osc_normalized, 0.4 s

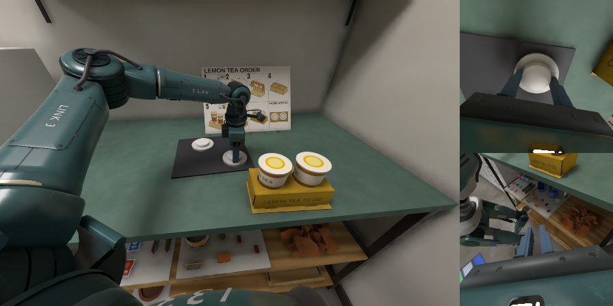R 292 -357 77, 10 82 -56, 99 -12 -1, 14. L 525 200 30, 1 2 -100, -89 -46 -2, 56. Base. Head 24 36. Camera 109 35 359, 74 33 -59, 40 -91 0

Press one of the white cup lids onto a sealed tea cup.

[0.000, 0.000, 0.000, 0.000, 0.000, 0.000, 0.74, -0.002, -0.003, 0.080, 0.000, 0.000, 0.000, 0.10, 0.000, 0.000, 0.000, 0.000, 0.000]
